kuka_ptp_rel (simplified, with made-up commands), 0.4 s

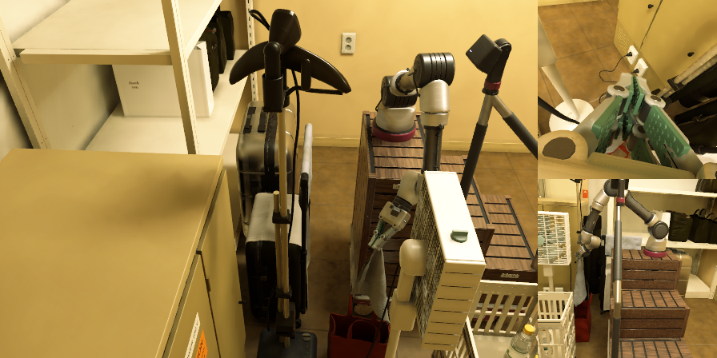R joints -96 48 110 67 -38 153, 363 520 783, 51 57 -64, 75 -66 1, 1. Camera 553 1667 1955, 11 -78 -62, -99 -11 -4

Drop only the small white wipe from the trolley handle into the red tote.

PTP_REL {A1 -0.47, A2 9.52, A3 -5.08, A4 -0.61, A5 -1.60, A6 5.08}
GRIP(0.0)
